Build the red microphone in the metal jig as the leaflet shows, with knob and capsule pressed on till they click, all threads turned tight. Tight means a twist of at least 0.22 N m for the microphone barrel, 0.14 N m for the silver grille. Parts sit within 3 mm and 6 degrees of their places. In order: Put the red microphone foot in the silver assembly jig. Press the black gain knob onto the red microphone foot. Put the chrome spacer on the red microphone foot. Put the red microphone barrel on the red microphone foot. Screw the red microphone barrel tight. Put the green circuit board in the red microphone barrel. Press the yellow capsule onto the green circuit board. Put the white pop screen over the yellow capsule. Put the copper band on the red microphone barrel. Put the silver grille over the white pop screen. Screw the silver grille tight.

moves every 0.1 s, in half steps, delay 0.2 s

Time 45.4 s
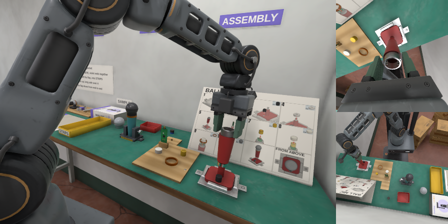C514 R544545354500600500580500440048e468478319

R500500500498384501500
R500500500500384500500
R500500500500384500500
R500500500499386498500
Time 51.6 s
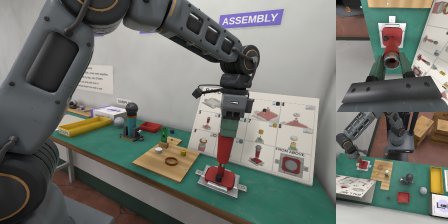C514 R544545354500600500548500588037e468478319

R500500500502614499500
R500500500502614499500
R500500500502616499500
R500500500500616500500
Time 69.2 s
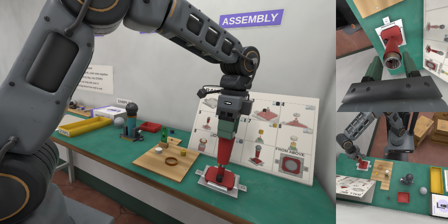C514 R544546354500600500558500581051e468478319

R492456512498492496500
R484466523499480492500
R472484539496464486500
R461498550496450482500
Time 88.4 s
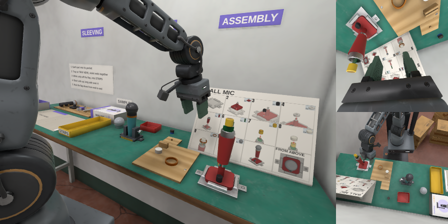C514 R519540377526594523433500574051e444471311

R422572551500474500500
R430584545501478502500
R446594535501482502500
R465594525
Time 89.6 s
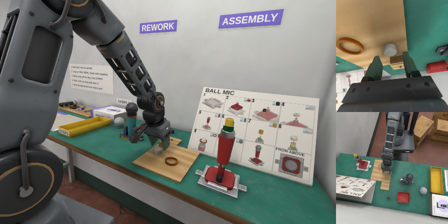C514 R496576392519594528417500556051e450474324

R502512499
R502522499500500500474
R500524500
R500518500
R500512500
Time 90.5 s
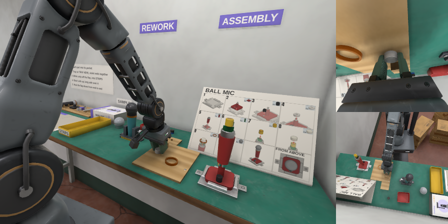C514 R496581392519594528417500556028e452475327

hold
R500480500
R504456498
R514426492
R526410484500504500500
R544404471500512500500
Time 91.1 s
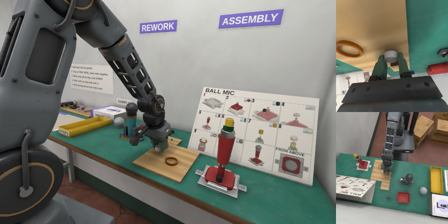C514 R496575392519594528417500556028e449473322

R559412460500520500500
R572422455500524500500
R577428452500524500500
R578432449497524499500
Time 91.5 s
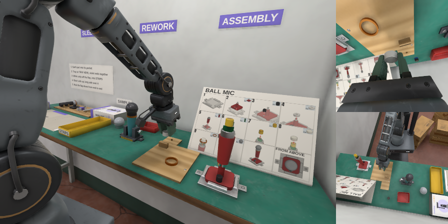C514 R506556386522594527423499564028e445471314

R579434447499524498500
R578436443499524498500
R579438442500524500500
R579440441500524500500
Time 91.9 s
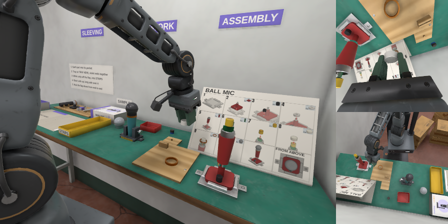C514 R522542375526594523435500576028e446471312

R576444440500524500500
R569452443499524498500
R559462451499522498500
R545482464499516498500
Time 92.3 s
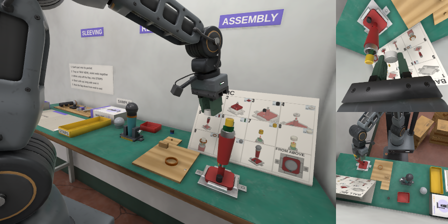C514 R536531364529594519447499585028e449472312

R531502475500510500500
R518518487
R508524494
R502518499
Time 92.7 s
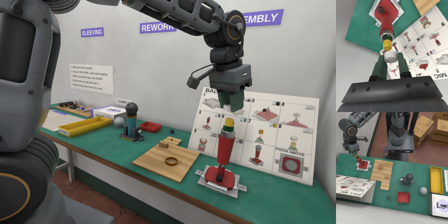C514 R547527356531594515458499591028e454473313

hold
hold
hold
hold
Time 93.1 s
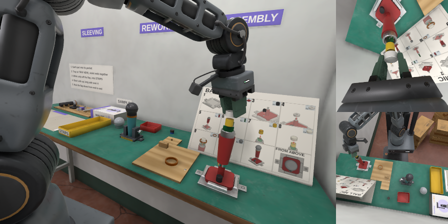C514 R547530355531594515458500591028e455473313

R498502501
R497506499
R497508499
R499510498
R500510500
R500510500
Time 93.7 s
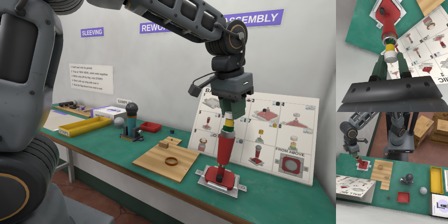C514 R547532355531594515458500591028e454473313

R500510500
R500510500
R500510500
R500510500
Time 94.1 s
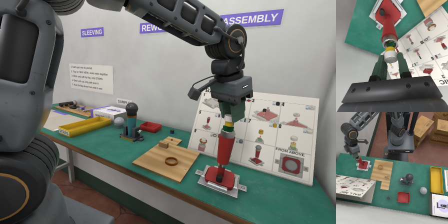C514 R547534355531594515458500591028e455473313

hold
hold
R500502500
R500502500500500500513
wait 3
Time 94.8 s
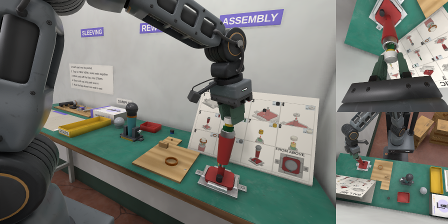C514 R547535355531594515458500591028e455473313

hold
hold
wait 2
R500482500
R496464502500500500528
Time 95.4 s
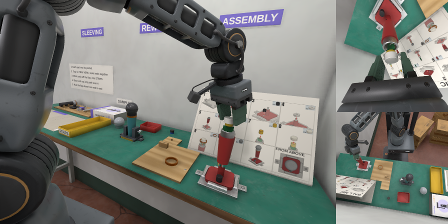C514 R547535355531594515458500591041e455473313

R486458508500498500500
R471468518498492501500
R449488532498486501500
R427506542500480500500
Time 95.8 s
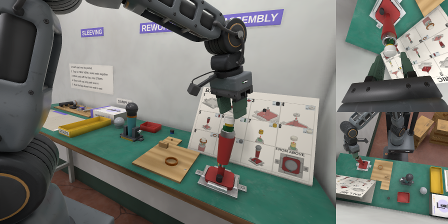C514 R545529356531594515457500590044e452472312

R413522550500476500500
R410528549500476500500
R415534545499478503500
R423538539499480503500
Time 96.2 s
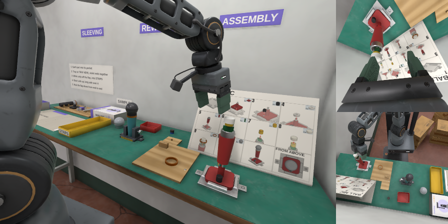C514 R530531365529594519444501583069e444471309

R436556533501482502500
R449576527500484500500
R461594520500488500500
R473602514
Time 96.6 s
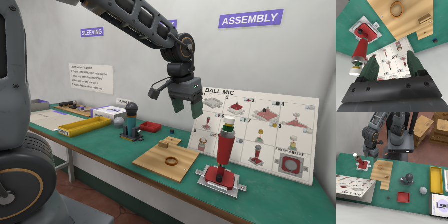C514 R515540373525594522433500574069e440471308

R484606507501498502500
R491606504
R496594502
R498580501
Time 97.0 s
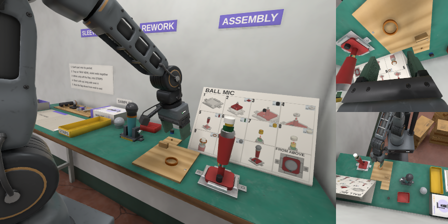C514 R510562375524594523430500572069e446471313

R498558501
R500538500
R500516500
hold
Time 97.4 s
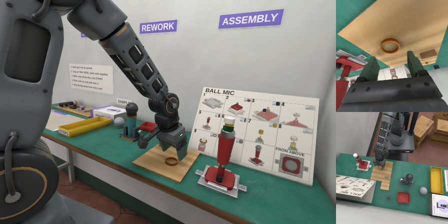C514 R509577376524594523430500572069e452473319

hold
hold
hold
R500508500
R500514500500500500473
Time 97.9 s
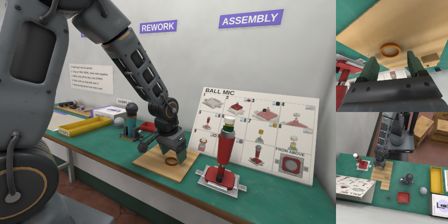C514 R509578375524594523430500572069e452473320

R500516500
R500512500
R500508500
hold
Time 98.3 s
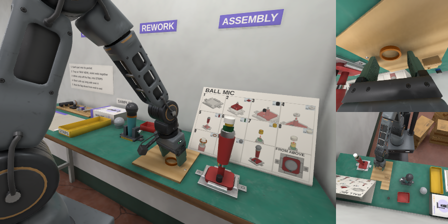C514 R509581375524594523430500572067e454474321

hold
hold
hold
hold
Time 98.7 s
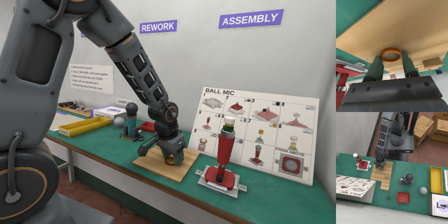C514 R509581375524594523430500572046e454474321

R500480500
R500458500
R501428497
R504408498
R507392497
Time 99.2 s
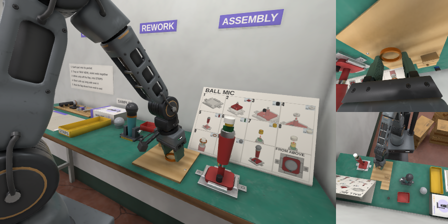C514 R509573375524594523430500572046e450472317

R511392495
R517392490500502500500
R525396487500506500500
R538408483500512500500
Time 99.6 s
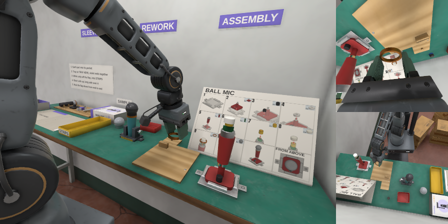C514 R511554375524594523430500572046e443471311

R551424477500516500500
R567440468500518500500
R580450459500520500500
R590458455499522498500
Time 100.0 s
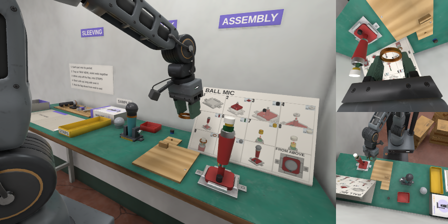C514 R521534369526594521438500579046e442471308

R591464453499524498500
R581472455499522498500
R570482460500520500500
R550502471500514500500
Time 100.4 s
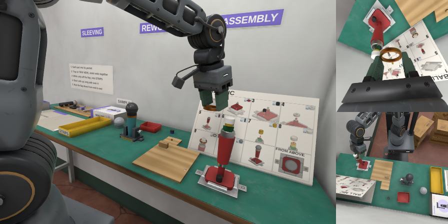C514 R539526360529594517451500587046e450472312

R535526480499510498500
R518550492
R505562498
R500556500
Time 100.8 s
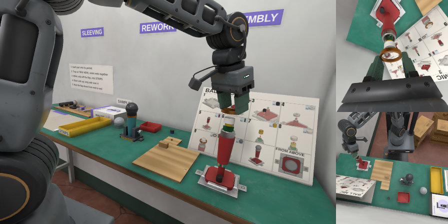C514 R548531355531594514458500591046e455473313

R500538500
R500518500
hold
hold
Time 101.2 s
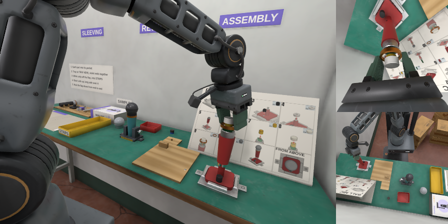C514 R548539355531594514458500591046e457473314

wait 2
R500502500
R500506500
R500512500
R501512502
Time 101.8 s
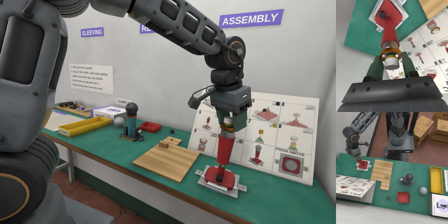C514 R548540355531594514458500591046e456473314

R500512500
R500512500
R500514500
R500512500
